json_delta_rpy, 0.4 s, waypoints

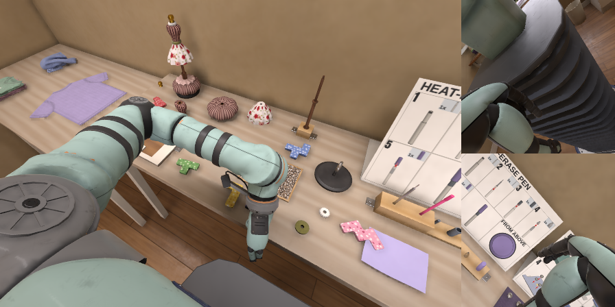R 399 -526 306, 0 0 -100, 100 0 0, 81, tips 13 -10 103, 18 89 104, 3 89 105. L 230 70 57, 0 0 -100, 90 44 0, 24, tips 13 -14 105, 13 -65 105, 5 -37 62. Base. Head 29 48. Camera 99 36 567, 53 33 -78, 48 -87 -4

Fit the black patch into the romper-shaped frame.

{"right": {"position": {"x": -0.2, "y": 0.2, "z": 0.2}, "thumb": {"thumb_x": 0.0, "thumb_y": 0.1, "thumb_z": 0.0}}, "left": {"position": {"x": 8.1, "y": 2.0, "z": 0.0}, "rotation": {"roll": -0.3, "pitch": 0.2, "yaw": 27.0}, "thumb": {"thumb_x": 0.1, "thumb_y": 0.3, "thumb_z": 0.0}, "index": {"index_x": 0.0, "index_y": -0.2, "index_z": 0.0}, "middle": {"middle_x": 0.0, "middle_y": 0.0, "middle_z": 0.3}}, "base": {"forward": 0.0, "left": -0.1, "turn_left": 0.0}}
